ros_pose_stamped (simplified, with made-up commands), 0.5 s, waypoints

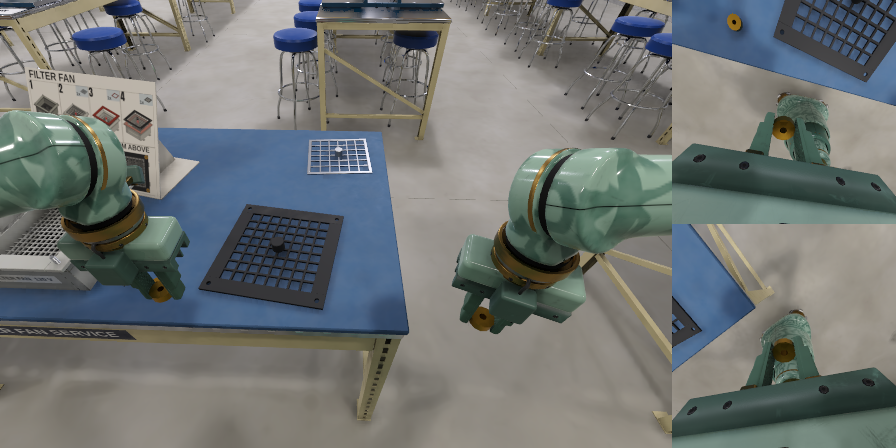R 329 -191 186, 0 -1 -100, -41 -91 0, 27. L 366 239 195, 0 0 -100, -1 -100 0, 27. Base. Head 0 46. Camera 147 0 551, 69 0 -72, 0 -100 0
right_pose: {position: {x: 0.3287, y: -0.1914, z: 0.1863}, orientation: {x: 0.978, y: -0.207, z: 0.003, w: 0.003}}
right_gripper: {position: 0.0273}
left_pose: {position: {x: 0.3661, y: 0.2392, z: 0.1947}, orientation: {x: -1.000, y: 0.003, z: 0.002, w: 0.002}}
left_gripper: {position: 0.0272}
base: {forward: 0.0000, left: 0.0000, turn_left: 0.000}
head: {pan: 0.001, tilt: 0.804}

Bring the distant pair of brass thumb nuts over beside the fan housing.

right_pose: {position: {x: 0.3291, y: -0.1915, z: 0.1863}, orientation: {x: 0.978, y: -0.207, z: 0.003, w: 0.003}}
right_gripper: {position: 0.0004}
left_pose: {position: {x: 0.3665, y: 0.2389, z: 0.1948}, orientation: {x: -1.000, y: 0.003, z: 0.003, w: 0.002}}
left_gripper: {position: 0.0000}
base: {forward: 0.0210, left: 0.1359, turn_left: -0.001}
